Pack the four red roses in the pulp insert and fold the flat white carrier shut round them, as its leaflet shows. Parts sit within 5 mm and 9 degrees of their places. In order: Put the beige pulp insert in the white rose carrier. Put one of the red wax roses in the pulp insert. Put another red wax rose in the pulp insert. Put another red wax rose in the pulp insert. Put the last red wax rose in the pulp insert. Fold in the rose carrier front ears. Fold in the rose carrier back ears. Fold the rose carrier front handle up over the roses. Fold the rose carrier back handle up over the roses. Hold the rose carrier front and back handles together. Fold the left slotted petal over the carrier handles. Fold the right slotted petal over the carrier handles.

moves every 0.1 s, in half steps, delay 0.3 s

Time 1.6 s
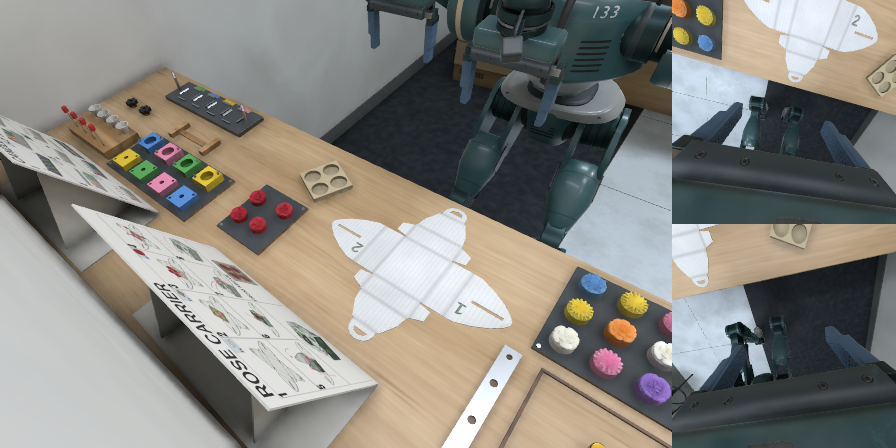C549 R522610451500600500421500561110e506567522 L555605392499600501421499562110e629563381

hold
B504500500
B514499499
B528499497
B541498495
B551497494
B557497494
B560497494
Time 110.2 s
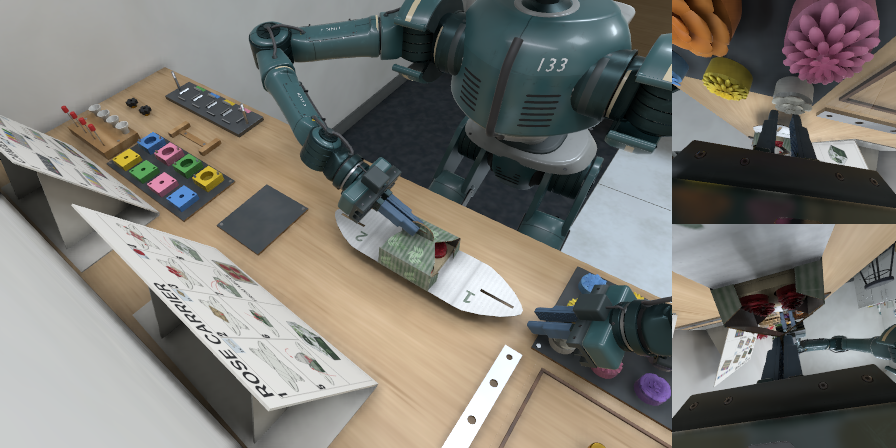C549 R522642364571538441564500577003e457608465 L562661328445570546437500423018e662608328

R500510500 L490484509509500512500
R501516498 L494480506510500514500
R501518498 L494480504514500515500
R500518500 L492482506514500515500
R500520500 L485482512510500512500
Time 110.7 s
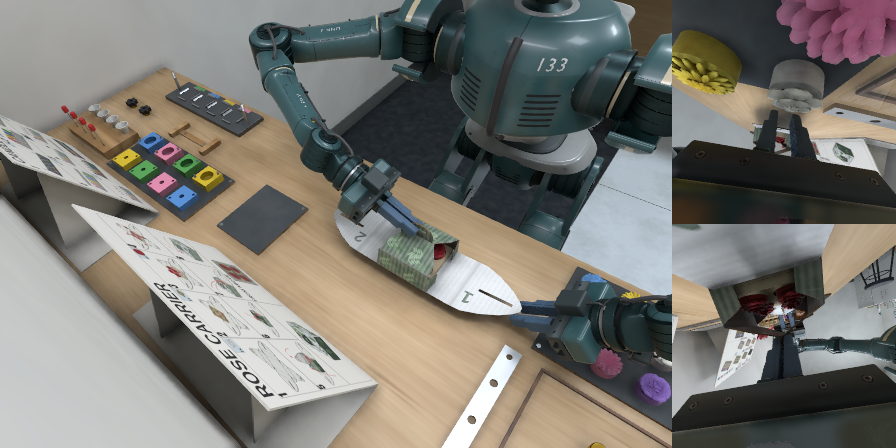C549 R521644364571538441564500577003e457608465 L557661332442565549436500423018e660609326

R500524500 L478480520509500510500
R500530500 L469482527506500506500
R500534500 L463486531
R500532500 L454492539e468492482
R500524500 L451500542e461490480
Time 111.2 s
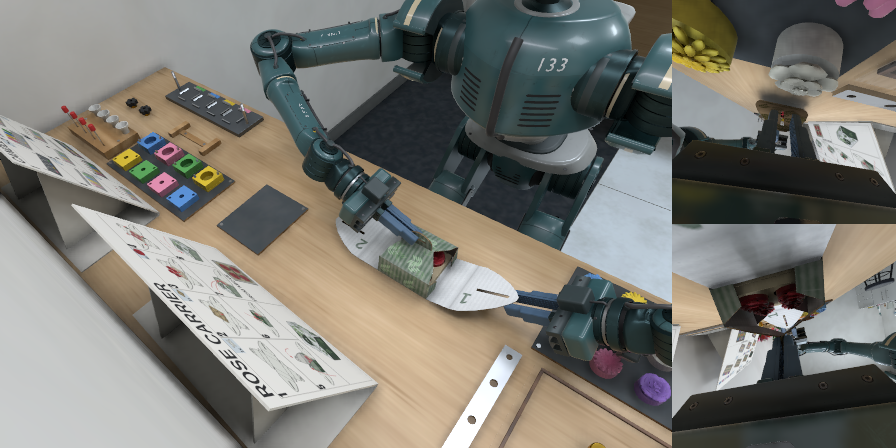C549 R521649364571537441564500577003e457612465 L554655334434552555436500423018e660610326

R500514500 L454506541498500499500e457490485
L457506536497500497500
L461502531497500497500
L467498526
L472492524
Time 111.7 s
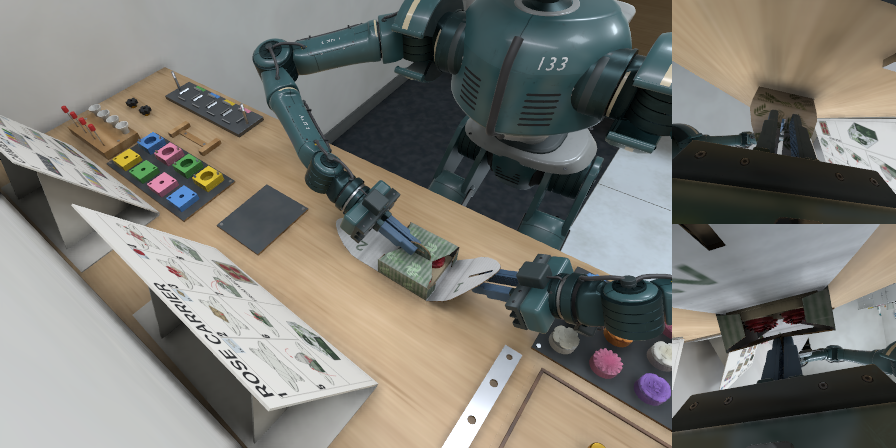C549 R521656364571537441564500577003e458617464 L543654344434551555436500423018e651608322

L478486520
L479480518
L481476517
L481474517
L481474517501500503500
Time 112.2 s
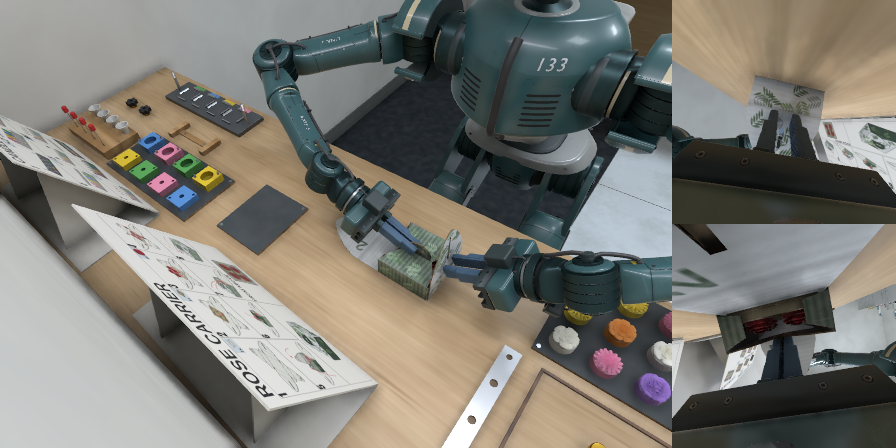C549 R521656364571537441564500577003e458617464 L533653352435553554436500423018e642606319

L485478514
L488484509
L494492504
hold
hold
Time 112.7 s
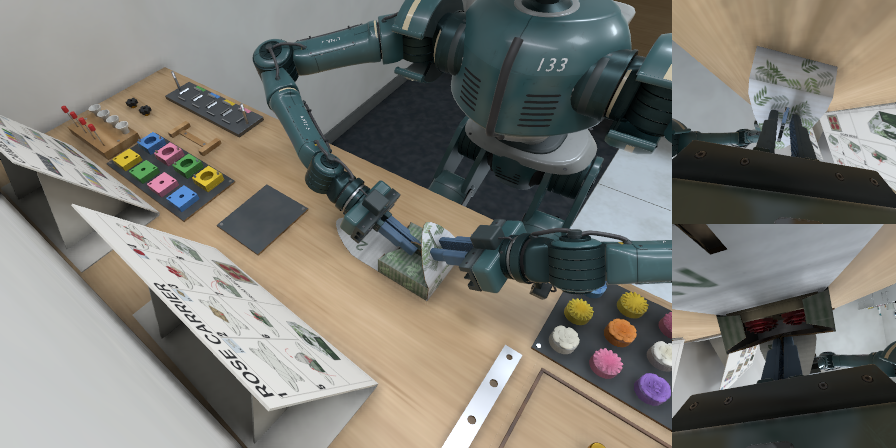C549 R521656364571537441564500577003e458617464 L528646356434552555436500423018e638603318

hold
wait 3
L497504503504500501500
L492506506505500504500
L489508507504500506500
L488508509506500508500
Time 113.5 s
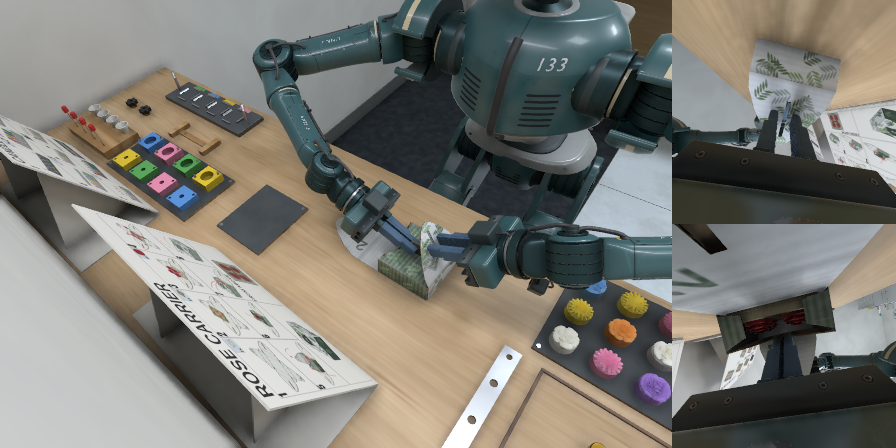C549 R521656364571537441564500577003e458617464 L527645357434552555436500423018e637603318

L491510507507500509500
L494512506507500509500
L494510504506500506500
L496508505506500506500
L497508503504500506500
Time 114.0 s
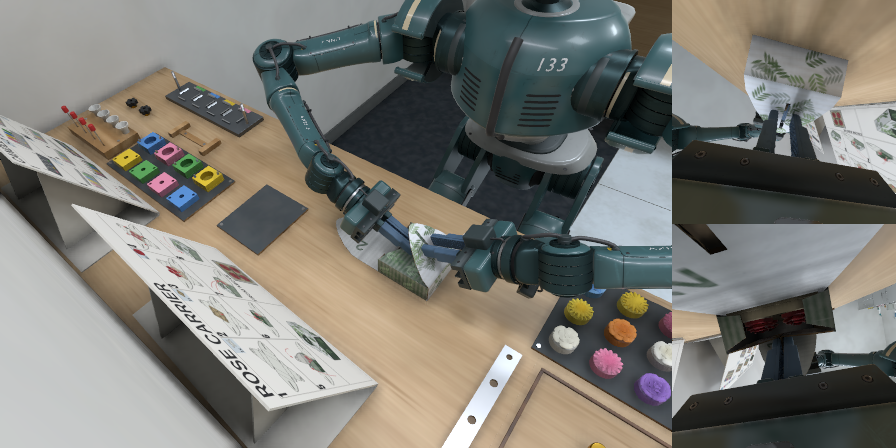C549 R521656364571537441564500577003e458617464 L525647359431545557436500423018e636608318

L497506501503500503500
hold
hold
R500500500502500501510
R500500500502500501505
